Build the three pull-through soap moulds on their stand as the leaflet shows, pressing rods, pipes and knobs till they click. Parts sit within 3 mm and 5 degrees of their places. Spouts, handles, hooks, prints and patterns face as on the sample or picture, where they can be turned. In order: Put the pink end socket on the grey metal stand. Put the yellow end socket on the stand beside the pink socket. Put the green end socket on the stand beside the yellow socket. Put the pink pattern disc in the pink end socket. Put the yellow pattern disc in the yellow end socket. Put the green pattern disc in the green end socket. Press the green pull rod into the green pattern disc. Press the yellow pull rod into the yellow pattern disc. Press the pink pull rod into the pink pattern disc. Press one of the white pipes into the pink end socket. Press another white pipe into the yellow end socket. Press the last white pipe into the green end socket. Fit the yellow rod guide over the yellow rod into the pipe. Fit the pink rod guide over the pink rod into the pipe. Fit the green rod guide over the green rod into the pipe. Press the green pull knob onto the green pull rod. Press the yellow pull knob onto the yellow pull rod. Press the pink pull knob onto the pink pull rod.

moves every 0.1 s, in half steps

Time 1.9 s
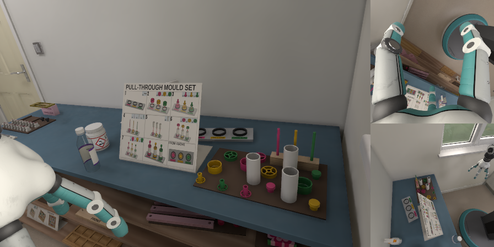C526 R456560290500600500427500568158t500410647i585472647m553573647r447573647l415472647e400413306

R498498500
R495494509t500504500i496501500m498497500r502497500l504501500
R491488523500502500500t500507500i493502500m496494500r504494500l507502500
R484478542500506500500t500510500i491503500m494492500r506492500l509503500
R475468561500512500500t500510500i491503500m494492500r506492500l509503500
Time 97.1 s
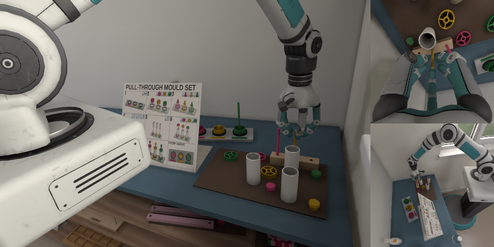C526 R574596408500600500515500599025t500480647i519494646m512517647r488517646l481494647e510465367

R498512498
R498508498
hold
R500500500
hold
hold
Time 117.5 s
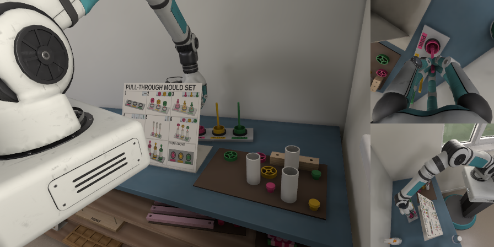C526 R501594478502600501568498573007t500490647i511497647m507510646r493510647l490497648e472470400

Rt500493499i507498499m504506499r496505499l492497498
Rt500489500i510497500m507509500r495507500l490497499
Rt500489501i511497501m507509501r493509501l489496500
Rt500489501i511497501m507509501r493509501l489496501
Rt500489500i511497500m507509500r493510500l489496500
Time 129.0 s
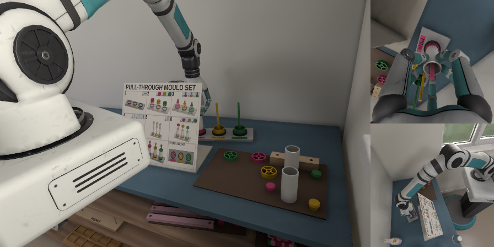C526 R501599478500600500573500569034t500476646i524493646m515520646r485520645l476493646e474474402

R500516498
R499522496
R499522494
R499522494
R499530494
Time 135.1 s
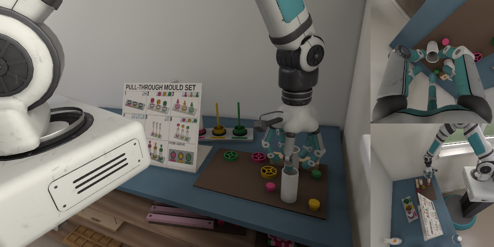C526 R557594373499600500551500586051t500466646i532490646m520527646r480528647l468490647e503447350

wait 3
R498500500
hold
hold
R500498500
hold
R498502500
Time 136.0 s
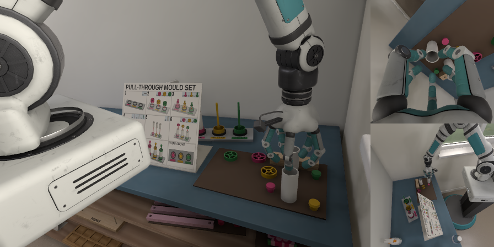C526 R557594374500600500551500586051t500466646i532490646m520527646r480528647l468490647e503447351

R498522498
R498544498
R500548500
R500540500500500498500
R498526498
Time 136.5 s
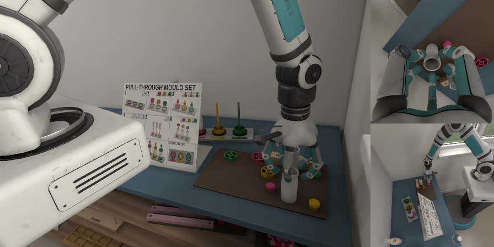C526 R557604374500600500551500586051t500466646i532490646m520527646r480528647l468490647e509454353

R498514498
R498506500
hold
hold
hold
Rt500502501i498501501m498498500r502497500l504501500
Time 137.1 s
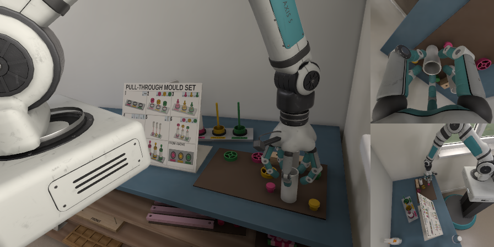C526 R557606374500600500551500586051t500467646i532490646m520527646r480528647l468490647e510455353

Rt500506501i495502501m496495500r504494500l505502500
Rt500509500i491503500m494492500r506492500l506502500
Rt500506500i494502500m497496500r503495500l506502500
Rt500505500i494502500m497496500r503496500l506502500
Rt500503498i496501498m498497498r503496498l505501498
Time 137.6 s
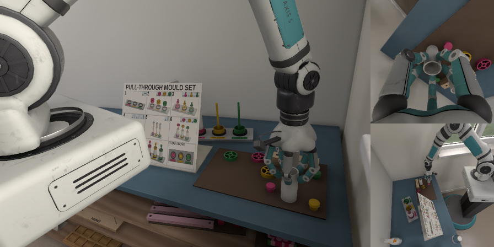C526 R557606374500600500551500586036t500474647i525492647m515522647r485521647l475492647e510455353

Rt500508495i489503494m493491494r507490494l510503494
Rt500512493i483505490m490485490r511485490l516505490
R500488498t500512494
R498470500m491487493
R494454515500502500500l515505493
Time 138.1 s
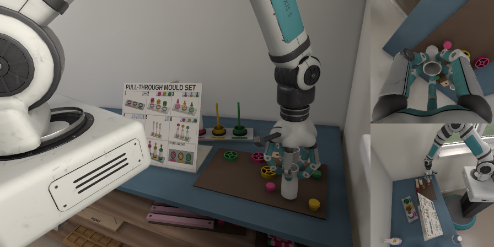C526 R556602374500600500551500586033t500475646i524492646m515520645r486520646l477493645e508453353

R484444540
R476444565500504500500
R470450583500506500500
R466456592500508500500
R466458594500508500500
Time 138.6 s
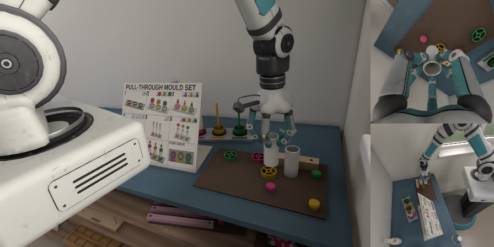C526 R549589395501600500556500583033t500475646i524492646m515520646r486520646l477493646e498446359

R466458592502508500500
R466458592502510500500
R466458592502510500500
R466458592502510502500
R466456592500510502500
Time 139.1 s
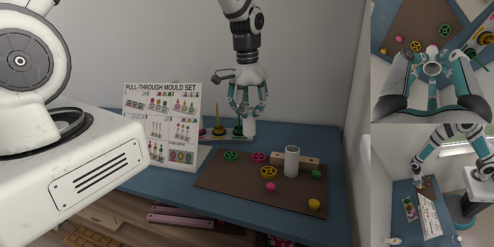C526 R540578421500600500563500578033t500475646i524492646m515520646r486520646l477493646e489445367

R466456592500510500500
R466458592502510500500
R469458590502512500500
R469458590502510500500
R466458592502508500500
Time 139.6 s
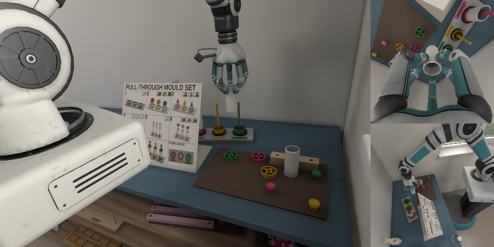C526 R531566447500600500570500571033t500475646i524492646m515520646r486520646l477493646e482447376

R466458592500508500500
R469458590500508500500
R469472586502508500500
R473500577502506500500
R479522558
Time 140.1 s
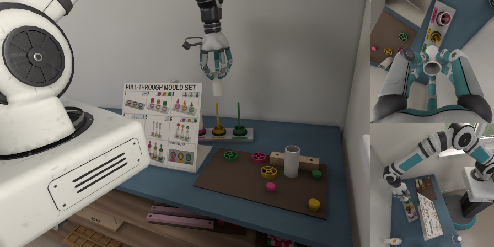C526 R523561470500600499575500566033t500475646i524492646m515520646r486520646l477493646e479455387

R489530531502502500500
R497526510
R498518500
R498508498
hold
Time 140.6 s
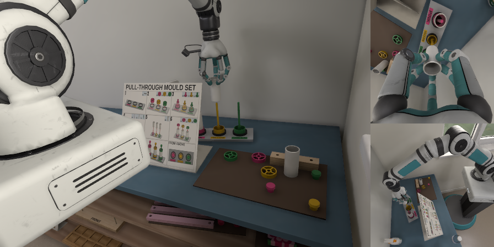C526 R522567473500600500575500566033t500475646i524492646m515520646r486520646l477493646e479460391

Rm490487492l514504493
hold
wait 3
R501496496
R503496494
hold
